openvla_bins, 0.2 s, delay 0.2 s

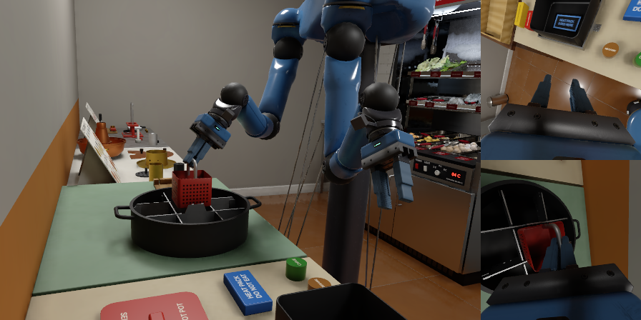R -129 3 986, -51 81 -30, -70 -59 -41, 8. L 288 72 707, -4 90 -44, -48 37 80, 38. Base. Camera 1210, 4 -98 -21

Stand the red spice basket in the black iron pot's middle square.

127 145 132 128 128 128 0 128 128 128 128 128 128 104 128 128 128
